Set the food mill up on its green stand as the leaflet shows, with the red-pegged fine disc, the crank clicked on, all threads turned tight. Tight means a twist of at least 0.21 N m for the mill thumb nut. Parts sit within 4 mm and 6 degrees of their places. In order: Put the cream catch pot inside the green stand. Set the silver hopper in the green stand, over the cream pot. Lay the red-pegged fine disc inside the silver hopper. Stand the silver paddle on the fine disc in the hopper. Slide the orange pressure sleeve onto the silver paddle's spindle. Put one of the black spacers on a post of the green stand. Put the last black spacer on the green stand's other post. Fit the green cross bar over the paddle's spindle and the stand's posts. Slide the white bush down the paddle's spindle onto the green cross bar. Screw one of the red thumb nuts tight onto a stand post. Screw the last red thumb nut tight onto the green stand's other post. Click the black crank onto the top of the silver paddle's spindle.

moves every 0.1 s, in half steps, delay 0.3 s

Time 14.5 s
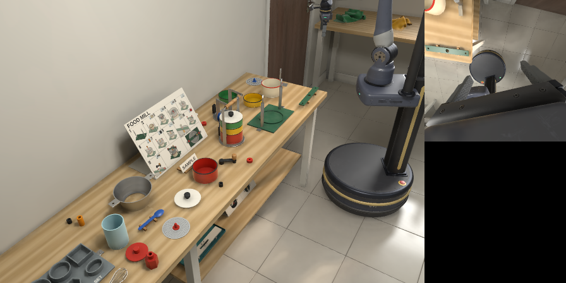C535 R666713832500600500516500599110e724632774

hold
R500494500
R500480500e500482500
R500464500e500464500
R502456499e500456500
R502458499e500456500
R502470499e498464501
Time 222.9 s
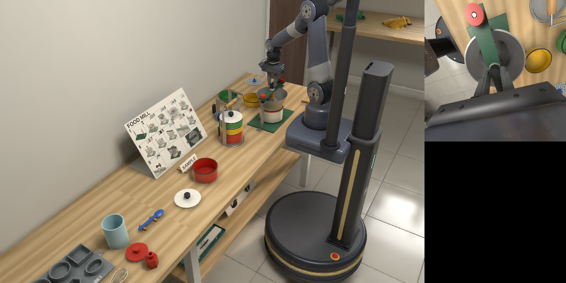C535 R572739714500600500420500560025e607622662

R500516500
R500522500
R500526500
R501532499
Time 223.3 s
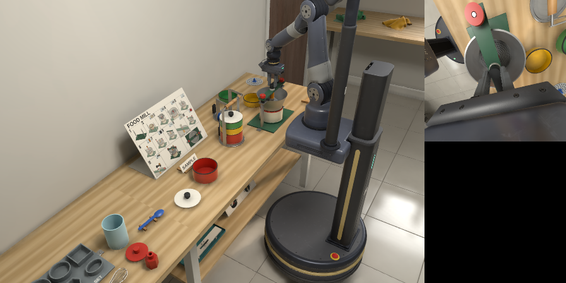C535 R572739714500600500420500560025e607622662

hold
R500526497
hold
hold
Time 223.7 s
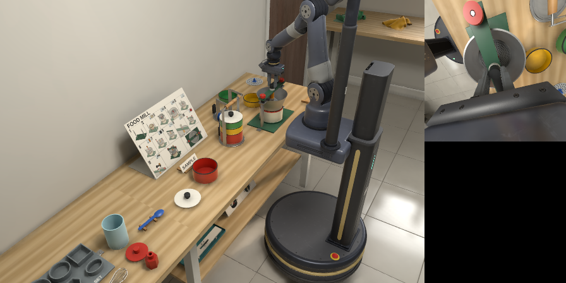C535 R572741714499600500420500560026e606623663

R500514497500500500500
R500506497
R500500497
R501492499
hold
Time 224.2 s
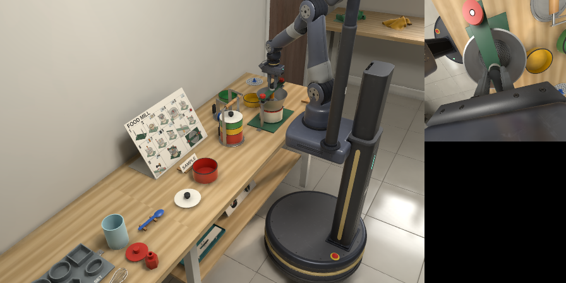C535 R572741714500600500420500560025e606623663

R500492500
hold
hold
R500492500500500500525
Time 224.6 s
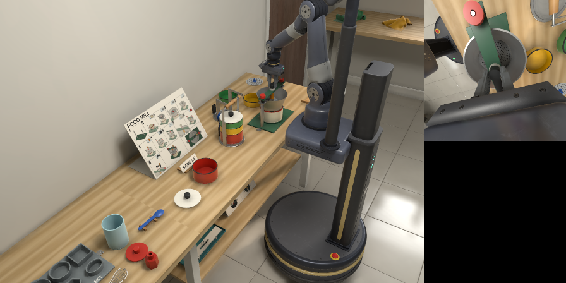C535 R572741714500600500420500560025e607623663

hold
hold
R501500499
hold
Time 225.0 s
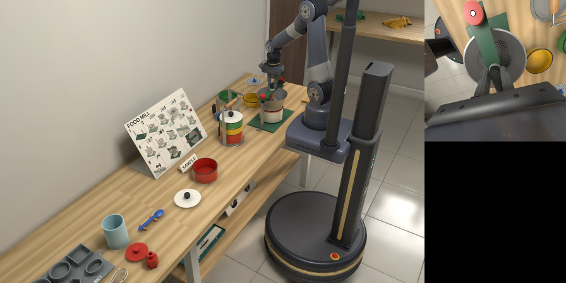C535 R572741714500600500420500560027e606623663

hold
R501492499
R501462499
R503434497500500500520
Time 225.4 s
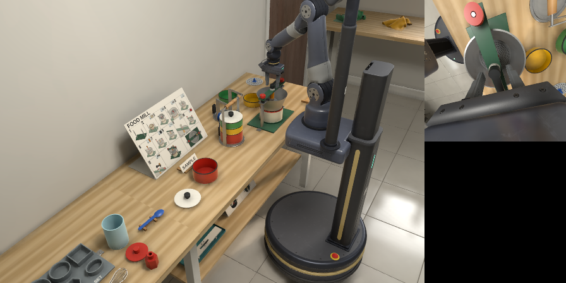C535 R572740714500600500420500560050e607622662

R506418492
R513412482
R524410467
R529410458
